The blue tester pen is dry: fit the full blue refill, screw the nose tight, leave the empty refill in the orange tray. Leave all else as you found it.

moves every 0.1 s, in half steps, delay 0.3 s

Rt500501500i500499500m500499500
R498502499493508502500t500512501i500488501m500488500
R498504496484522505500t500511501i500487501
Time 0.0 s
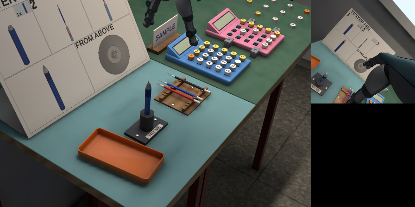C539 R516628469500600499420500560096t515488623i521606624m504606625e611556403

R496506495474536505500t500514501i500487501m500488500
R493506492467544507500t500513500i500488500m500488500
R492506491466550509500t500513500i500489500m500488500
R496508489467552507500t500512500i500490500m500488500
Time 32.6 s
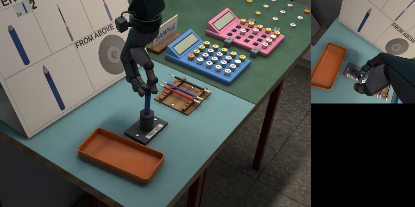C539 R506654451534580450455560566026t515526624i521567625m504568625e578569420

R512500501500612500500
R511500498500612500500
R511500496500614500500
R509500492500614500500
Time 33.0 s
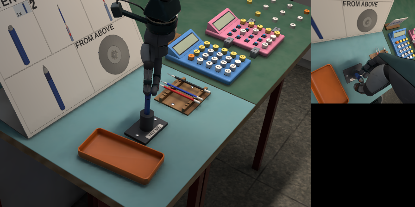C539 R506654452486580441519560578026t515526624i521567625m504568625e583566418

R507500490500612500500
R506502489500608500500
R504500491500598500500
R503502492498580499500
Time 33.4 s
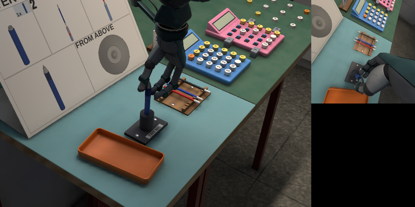C539 R507654452447580471570560538026t515526624i521567625m504568625e588563414

R501500496498560499500
R500500497498536499500
R500500497500514500500
R500500500
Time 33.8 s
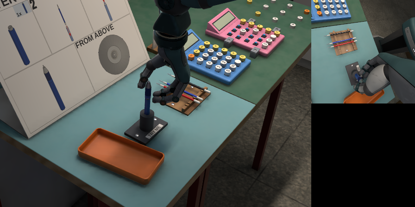C539 R507654451441580510579560487026t515526624i521567625m504568625e590562411

R500500500500500500500
hold
hold
Rt500504500i500496500m501496500
hold
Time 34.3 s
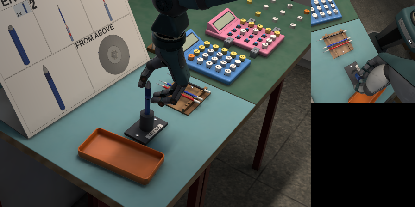C539 R507654451442580516577560478026t515526624i521567625m504568625e589562411

Ri500496500
Rt500503500i500496500m500496500
Rt500503500i500496500
Rt500503500i500496500m500496500
Rt500499500i500498500m500501500
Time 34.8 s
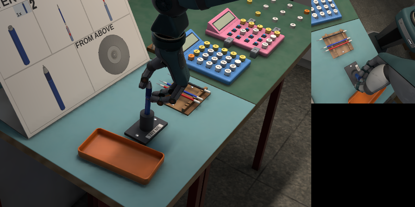C539 R507654451442580516577560479019t516530624i521563625m504564625e589562411

Rt500503499m500499500
Rt500508498i500497499m500499499
Rt500506499i500498499
R500500503500490500500t500503499i500499499
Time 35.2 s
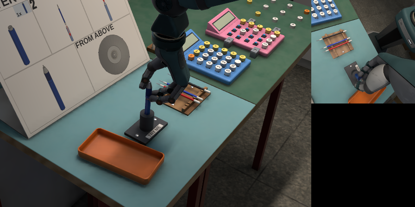C539 R507654451442580516577560479016t516530625i521560625m504562625e589562411

R501500506500472500500
R500500507500448500500t500503499i500498499
R498500509500422500500t500504499
R497500510500404500500
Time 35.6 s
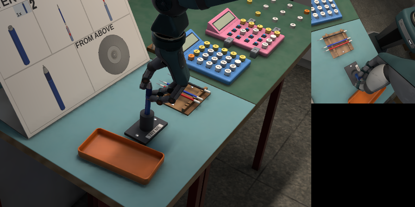C539 R507654451442580514578560481015t516532624i521560625m504563625e589562411

R494500511500392500500
R493500510502386501500
R491500508500384503500t499505499m500498500
R489500504500384500500i500498500
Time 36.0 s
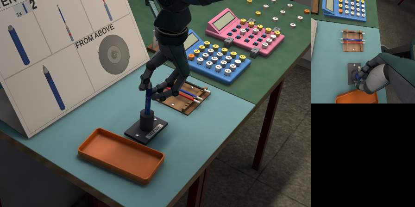C539 R507654452443580483577560522014t516532624i521559624m504562625e589562413

R489500502500384500500
R488500499502384501500t499506498i500497499m500498499
R490500497500384503500
R489502494500384500500
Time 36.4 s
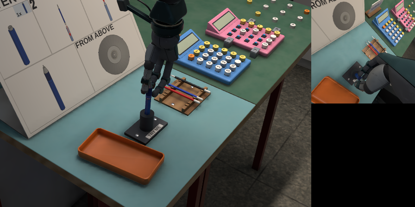C539 R506654452475580445535560572014t516532624i521560625m504562625e585565417

R490500493500386500500
R493498492500390500500
R494496491500396500500
R497492490500406500500
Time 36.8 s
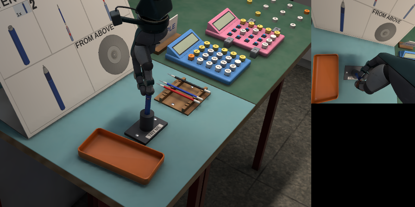C539 R505654452524580445468560573013t516533624i521560625m504562625e579568420

R500490490500418500500
R502490494504442508500t499501500i499499500
R502490497511478521500t500502500m500499500
R504490498514506531500
